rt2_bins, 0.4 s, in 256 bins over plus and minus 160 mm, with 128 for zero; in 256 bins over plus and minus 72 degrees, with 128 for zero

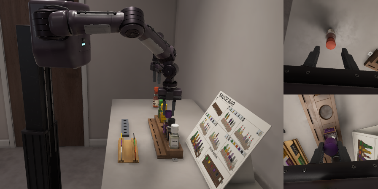R 530 34 1015, 1 0 -100, 100 2 1, 31. L 449 535 1055, 0 0 -100, 51 -86 0, 52. Base. Camera 502 -1122 1432, -9 96 -27, 99 10 3

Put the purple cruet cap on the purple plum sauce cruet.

0 128 128 122 128 129 193 255 128 128 128 128 128 128 134 128 128 128
